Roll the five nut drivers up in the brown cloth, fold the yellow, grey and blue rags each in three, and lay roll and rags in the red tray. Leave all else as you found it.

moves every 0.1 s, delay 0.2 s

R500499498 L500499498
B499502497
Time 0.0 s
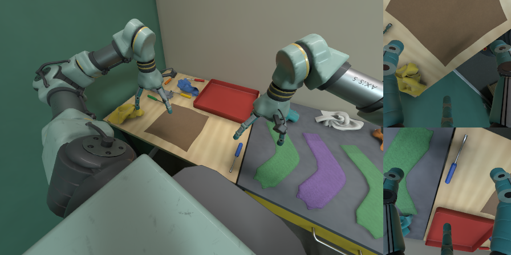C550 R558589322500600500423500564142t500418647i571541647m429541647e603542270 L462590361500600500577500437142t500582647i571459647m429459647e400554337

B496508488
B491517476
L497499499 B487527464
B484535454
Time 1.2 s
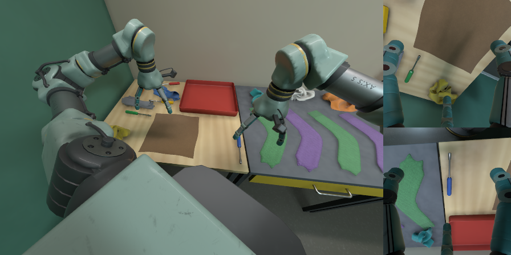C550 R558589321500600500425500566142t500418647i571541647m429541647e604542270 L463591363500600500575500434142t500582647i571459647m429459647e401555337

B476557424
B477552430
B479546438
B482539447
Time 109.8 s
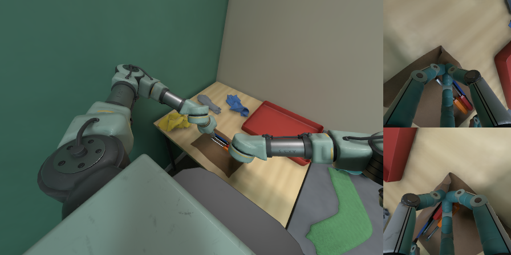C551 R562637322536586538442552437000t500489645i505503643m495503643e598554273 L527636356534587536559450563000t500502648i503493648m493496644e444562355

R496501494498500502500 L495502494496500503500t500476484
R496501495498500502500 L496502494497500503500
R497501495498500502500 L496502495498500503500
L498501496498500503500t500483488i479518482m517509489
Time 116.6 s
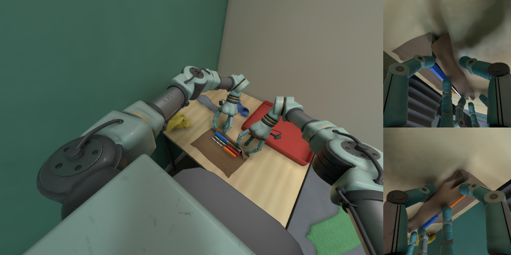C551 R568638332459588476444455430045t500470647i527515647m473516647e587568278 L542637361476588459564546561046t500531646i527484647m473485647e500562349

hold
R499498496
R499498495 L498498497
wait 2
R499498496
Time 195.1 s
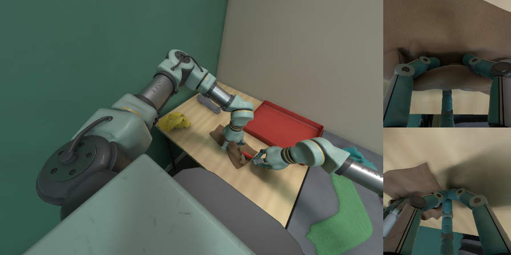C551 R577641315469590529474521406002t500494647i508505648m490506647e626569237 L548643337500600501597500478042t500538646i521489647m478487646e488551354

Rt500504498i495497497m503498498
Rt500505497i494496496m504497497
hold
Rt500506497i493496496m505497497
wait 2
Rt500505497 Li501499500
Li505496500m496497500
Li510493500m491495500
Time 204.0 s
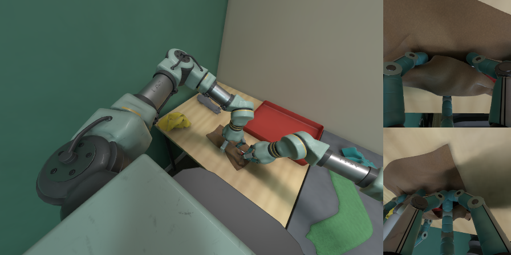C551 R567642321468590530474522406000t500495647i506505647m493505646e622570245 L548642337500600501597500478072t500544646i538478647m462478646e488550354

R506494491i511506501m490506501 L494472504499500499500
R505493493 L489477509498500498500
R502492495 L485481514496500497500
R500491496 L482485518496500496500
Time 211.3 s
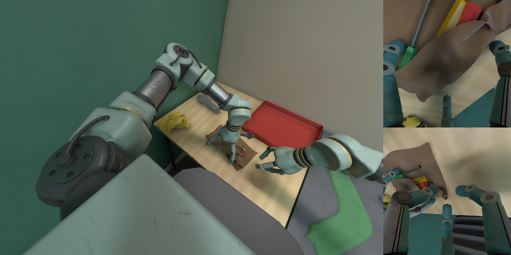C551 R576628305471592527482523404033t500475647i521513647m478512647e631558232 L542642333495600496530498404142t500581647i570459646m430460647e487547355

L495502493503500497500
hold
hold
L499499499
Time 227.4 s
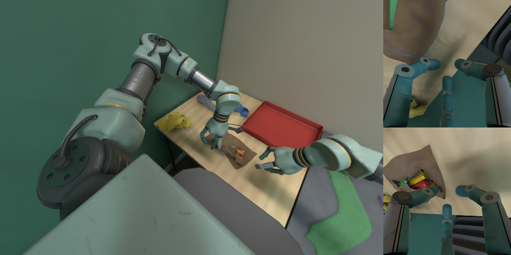C551 R576628305471592527482523404033t500475647i521513647m478512647e631558232 L525628331485598485530490405030t500524646i520489646m480489645e472541357

L547500518504500497500
L546504518504500496500
L542513517504500496500
L536522515504500496500
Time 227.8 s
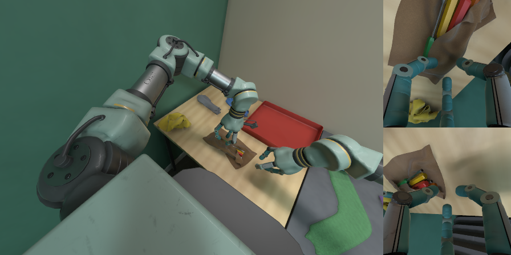C551 R576628305471592527482523404033t500475647i521513647m478512647e631558232 L543628338489599489530493405036t500526647i523487647m478487646e486542354

L525528511
L516528507502500498500
L507523503
L502516501
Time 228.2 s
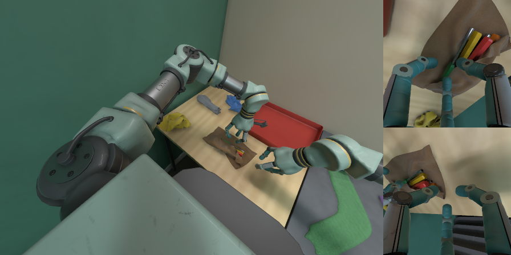C551 R576628305471592527482523404033t500475647i521513647m478512647e630558232 L557635344492599493530496405036t500526647i523487647m478487646e496548351

L500508500
hold
hold
hold
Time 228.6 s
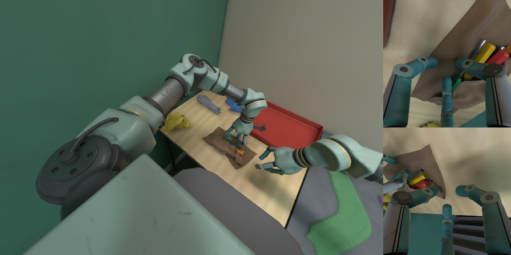C551 R575628305471592527482523404033t500475647i521513647m478512647e630558232 L559642345493600494530496405036t500526647i523487647m478487646e499553350

hold
hold
hold
L498499500
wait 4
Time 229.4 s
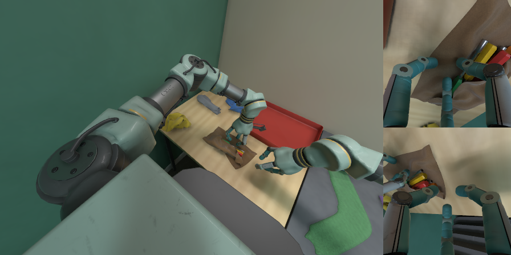C551 R576628305471592527482523404033t500475647i521513647m478512647e630558232 L559643345493600494530496405036t500526647i523487647m478487646e499553350

L499500498
L499501498
L499503498
L499503498
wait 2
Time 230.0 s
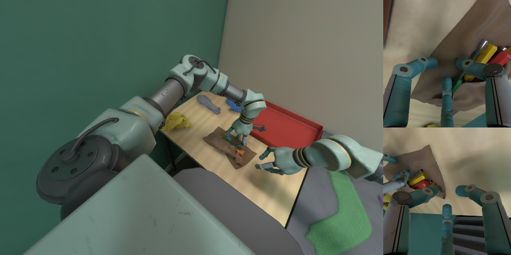C551 R576628305471592527482523404033t500475647i521513647m478512647e630558232 L559643345493600494530496405036t500526647i523487647m478487646e499554350

L498500499
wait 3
L498500498t500508500i508496500m493496500
L497500497500500500500t500517500i518490500m485492500
L496500496t500522500i526485499m481489500
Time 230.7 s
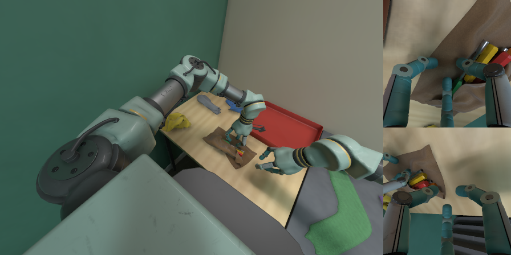C551 R576628305471592527482523404033t500475647i521513647m478512647e630558232 L559644345494600494530497405036t500526647i522487647m478487646e499554350

L496499497t500518500i527485499
L497500497500500499500t500512500i523487498m490494500
L497500497t500507499i517490498m493497500
L497500497m494498500
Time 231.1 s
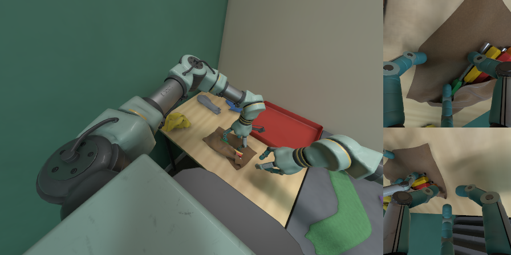C550 R576628305471592527482523404033t500475647i521513647m478512647e631558232 L558644344494600495530497405079t500548647i543476645m461477647e498554351

L496499497t500501500i500500501m500501500
L496499497501500500500t500492500i486508502m510506499
L496499496t500486499i477513501m517510497
L496499496t500485498i476514499m518510496
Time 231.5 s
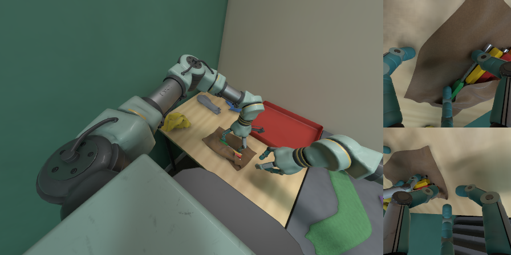C551 R576628305471592527482523404033t500475647i521513647m478512647e630558232 L557644343495600495529497405094t500552646i555469644m457475647e497554351

L496499497t500504501i497501501m493496501
L497499497t500509501
L497498496
L497499496t500505500i506496501m492496500
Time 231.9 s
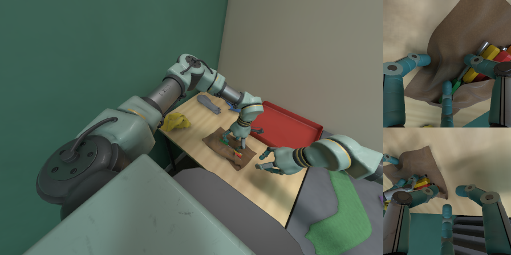C551 R576628305471592527482523404033t500475647i521513647m478512647e630558232 L556644342495600496529497404065t500543646i536479646m468481645e496553351

L497499496500500499500i506497501m495498500
L497499497m496498500
L497500497i505498500m497499500
L498500498501500500500i504499500
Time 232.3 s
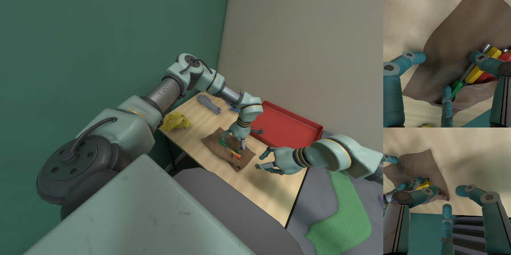C551 R576628305471592527482523404033t500475647i521513647m478512647e630558232 L555644341495600496530497404082t500550646i541476647m457475646e496553352

hold
hold
L499499499m500501500
Lt500499500m501501500
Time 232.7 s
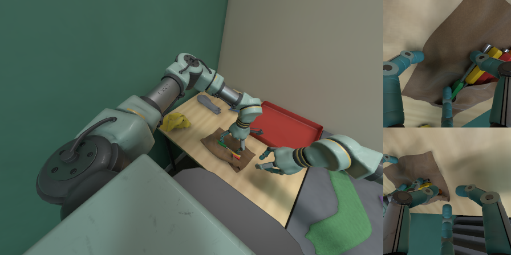C551 R576628305471592527482523404033t500475647i521513647m478512647e631558232 L555644341496600497530498405085t500550646i543475646m456474646e495553352

Lm502501500
Li501500500
hold
L500495501
L501490502500499499500
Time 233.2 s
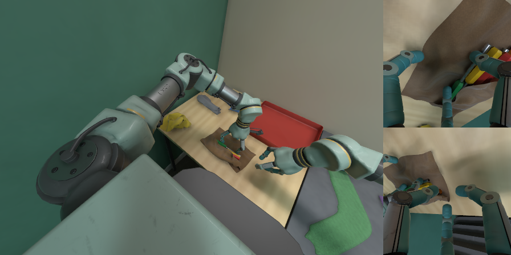C551 R576628305471592527482523404033t500475647i521513647m478512647e630558232 L555644341496600497530498404084t500549646i544475646m457475646e495553352

L501481503502497498500i499501500
L498474503502494497500
L492470505501491497500
L485472508499487496500i499500500
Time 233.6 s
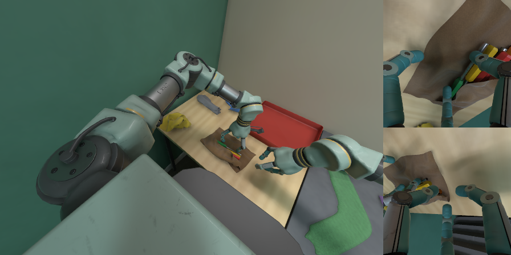C551 R576628305471592527482523404033t500475647i521513647m478512647e630558232 L555641341497600497531498405084t500549646i544475646m457475646e494551352

L478480512496485496500
L473488515493484495500
L470493516491484495500
L469494516491483495500
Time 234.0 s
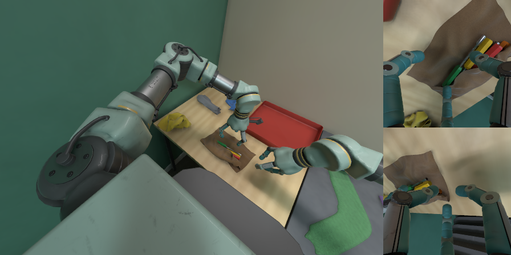C551 R576628305471592527482523404033t500475647i521513647m478512647e630558232 L551632344502600497544496410083t500549646i543475646m457475646e485546355

L470495515491483495500
L470495516491483496500
L470495516491484496500
L470494516491484495500
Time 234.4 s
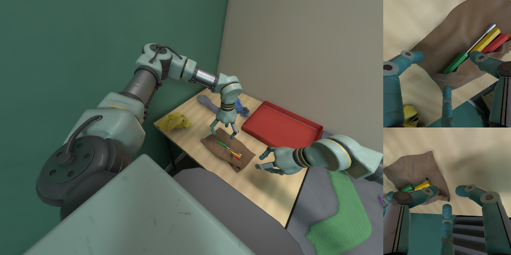C551 R576628305471592527482523404033t500475647i521513647m478512647e631558232 L541630350510599487561484422083t500549646i543475646m457475646e469548358

L470494515491484495500
L470495515491484495500
L473495514491485496500
L476496512492487496500
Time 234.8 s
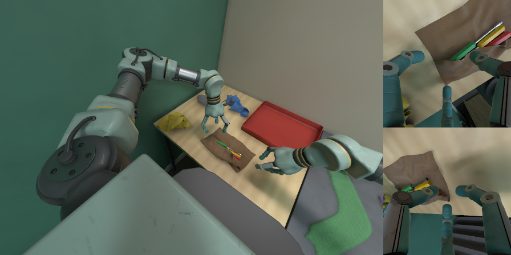C551 R576628305471592527482523404033t500475647i521513647m478512647e631558232 L531628356519596479574472439083t500549646i543475646m457475646e452551357

L483496509495490497500
L488497505497493498500
L494498502
L498498500499498500500
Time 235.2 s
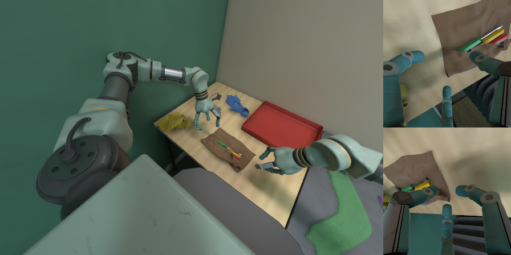C551 R576628305471592527482523404033t500475647i521513647m478512647e631558232 L522627360528592473581462455083t500549646i543475646m457475646e441553355

L500498499
hold
hold
hold
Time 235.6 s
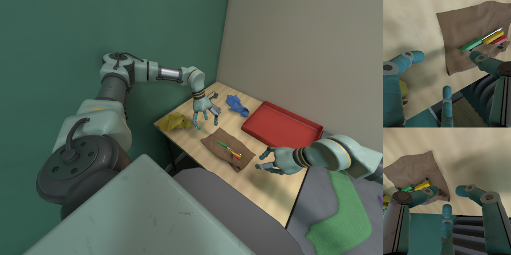C551 R576628305471592527482523404033t500475647i521513647m478512647e631558232 L521627361530592473583461459083t500549646i543475646m457475646e439553355

hold
L501499498
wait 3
Lt500496500i496502500m504502500
Lt500488500i490506500m510506500
Lt500488500i490506500m510506500
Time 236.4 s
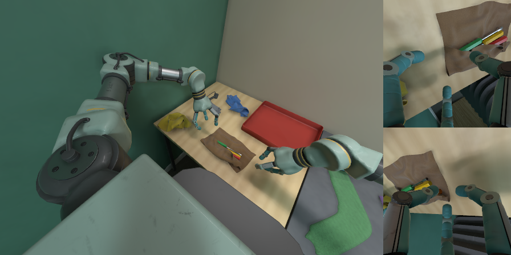C551 R576628305471592527482523404033t500475647i521513647m478512647e631558232 L521627361530592473583461459083t500549646i543475646m457475646e439553355

Lt500488500i490506500m510506500
Lt500488500i490506500m510506500
Lt500498500i498501500m502501500
Lt500494498i492505498m508505498
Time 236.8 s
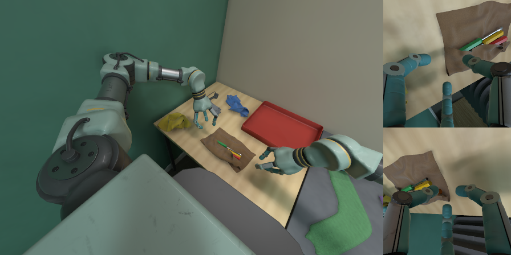C551 R576628305471592527482523404033t500475647i521513647m478512647e631558232 L521627361530592473583461459057t500535647i532482647m468481647e439553355

Lt500497500i496502500m504503500
Lt500494499i494504499m506504499
Lt500499501i499500501m501500501
Lt500498499i496502499m504502499
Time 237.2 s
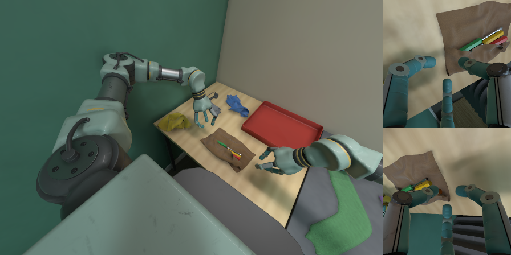C551 R576628305471592527482523404033t500475647i521513647m478512647e631558232 L521627361530592473583461459042t500529646i525486646m475486646e439553355

Lt500493498i490505497m510505497
Lt500501501i500500501m499500501
Li503498501m497498501
hold
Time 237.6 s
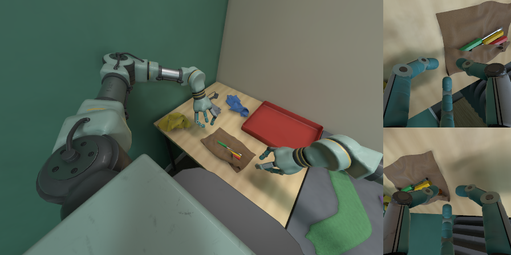C551 R576628305471592527482523404033t500475647i521513647m478512647e631558232 L521627361530592473583461459029t500524645i519489645m481489645e439553355

hold
hold
hold
R496499499500497498500t500495500i505502500m496503500
R491499500499494496500
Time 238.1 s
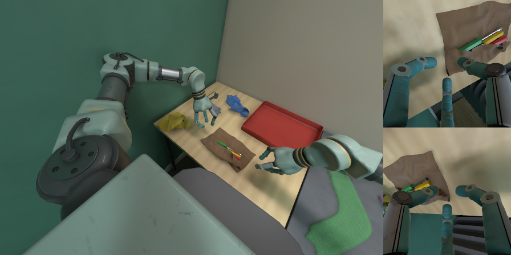C551 R576628305471592527482523404033t500475647i521513647m478512647e631558232 L521627361530592473583461459040t500528647i524486646m476486646e439553355

R483500502499489494500i504502500m496502500
R477501503498486492500
R473502504497484490500
R472501504497483488500
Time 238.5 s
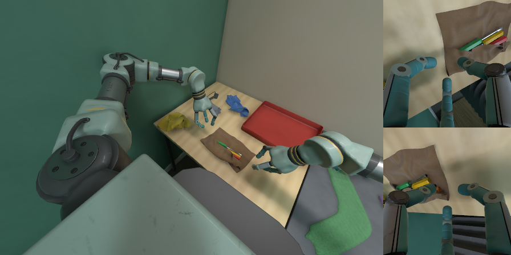C551 R572628306473593524492522403043t500471647i526514647m475515647e629557236 L521627361530592473583461459040t500528647i524486646m476486646e439553355

R472501503497483488500
R474501503497483489500
R479501502497486492500 L500498498
R485500501498490494500
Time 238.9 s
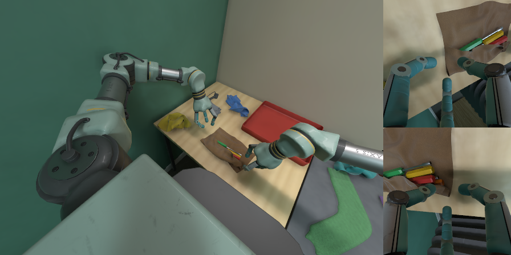C551 R562630307483597515515518403043t500470647i526515647m474515647e622552249 L521627361530592473583461459040t500528647i524486646m476486646e439553355

R492500500
R497499499500498499500
hold
hold
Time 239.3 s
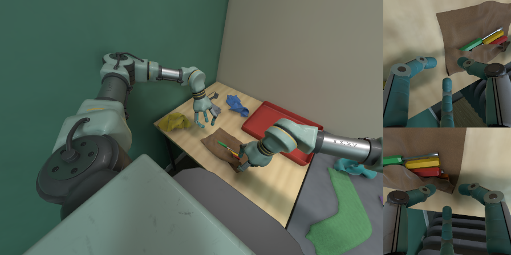C551 R558630308488599511528514405043t500470647i526515647m474515647e616549257 L521627361530592473583461459040t500528647i524486646m476486646e439553355

hold
R498501499499497498500t500501500i499500500m501500500 L502501497502500502500t500495499i497502500m503502500e509496503
R496503499498494497500 L506504495504500505500t500494499i496502500m504502500
R495505499497491495500 L509507493507500507500t500494500i496502500m504502500
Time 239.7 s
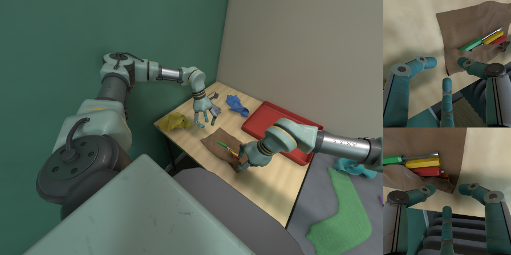C551 R558630308488599511528514405043t500470647i526515647m474515647e615549258 L521627361530592473583461459040t500528647i524486646m476486646e439553355

R495506499496490495500 L511508492508500508500t500496500i496502500m504502500
R494507499496489494500 L511509492508500508500t500496500i496502500m504502500
R494507499496489494500 L511509492508500509500t500495500i496503500m504502500
R495507499496490494500 L510510492508500508500i496503500m504503500
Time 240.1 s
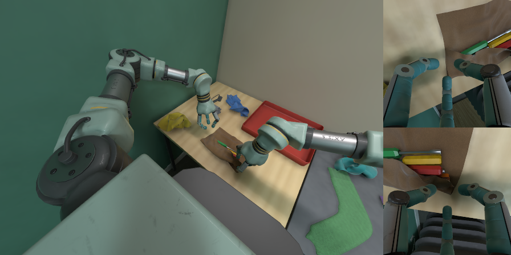C551 R556632308492600506539509408042t500471647i525515647m475515647e612548261 L524629359522596480585472456029t500521646i520488646m481488646e445551356

R495508499496491495500 L509510492507500507500t500496500i496503500m504503500
R496509499497493496500 L507511493505500505500t500495500i496502500m504503500
R498510498 L505513494503500504500t500495500i496502500m504502500
R499511498500498499500 L504514496502500502500t500495500i496502500m504502500
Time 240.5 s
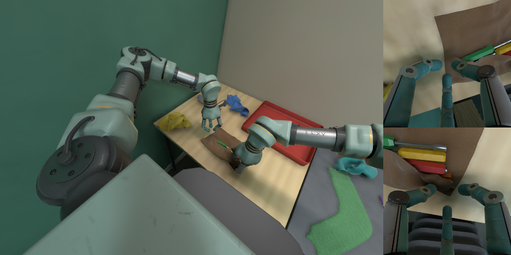C551 R554635308499600500550501414042t500471647i525515647m475515647e606547267 L527634357512599489587484454018t500516646i515491646m485491646e454550357

R500512498 L503514496t500495500i496502500m504502500
R500511499 L502512497t500495500i496503500m504502500
R500510499 L501510497t500495500i496503500m504503500
Rt500498500 L501506498t500495500i496503500m504503500
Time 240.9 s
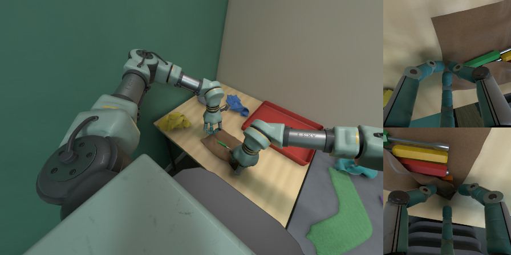C551 R554640308500600500553500415041t500472647i525515647m475515647e604549269 L529639356510599491588487454007t500510647i511494647m489494647e458552358

R501507497 Li495502500m505503500
Lt500499499i498501499m502501499
Rt500498501 Lt500495498i494504497m506504497
Lt500491496i490506494m510506494
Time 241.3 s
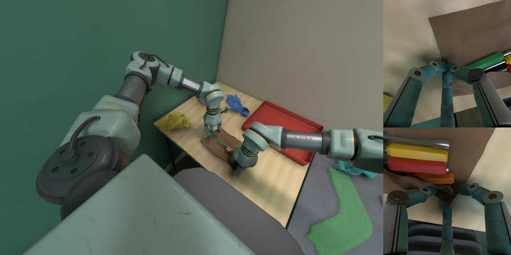C551 R554642308500600500553500415042t500471646i525515647m475515647e604552269 L529642356510599491588487454000t500506648i508495648m492495648e459554358

Lt500487494i486508491m514508491
Lm514508491
Lt500495498i494504497m506504497
Rt500501500 Lt500496498i496503498m504503498
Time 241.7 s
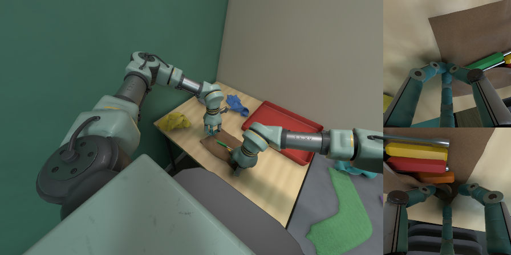C551 R554642308500600500553500415043t500470647i525515647m475515647e603552269 L529642356510599491588487454000t500505647i507495647m494495647e459554358

Li496503497m504503497
Rt500501499 Lt500496497
hold
R501498498
hold
Lt500496498
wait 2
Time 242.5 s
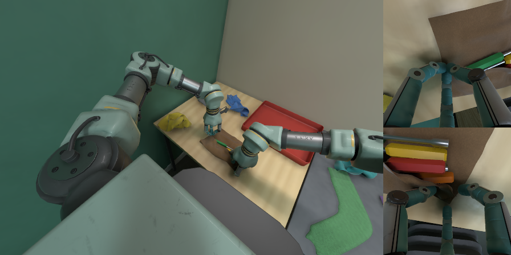C551 R554642308500600500553500415042t500471646i525515647m475515647e604551269 L529642356510599491588487454000t500506647i507495647m493495647e459554358

R500499499t500504500i495497500m504497500 L500500498
L500502498
Rm504497500 L500503498
Rt500504501i495497500m504498500 L500503499
R500499499t500504501i495497500m504498500 L501503498t500495497i493504496m507504496
Rt500504500i495497500m505498500 L501502498t500491495i489507493m511507493
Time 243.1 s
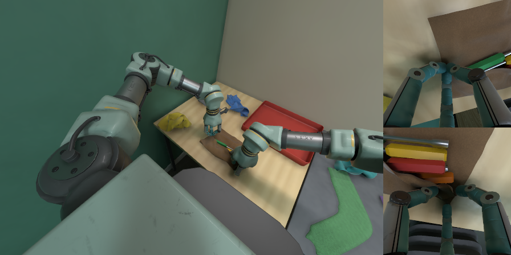C551 R554642308500600500553500415033t500475646i521512647m478512647e604551269 L529643356510599491588487454000t500506647i507495647m493495647e459554358

Rt500506500i495497500m505497500 L501501498t500489494i487508492m513508492
Rt500506500i495497500m504497500
Rt500505500i495497500m505497500 Li487508492m513508492
Rt500506500i495497500m505497500 Lt500489494i487509492m513509492
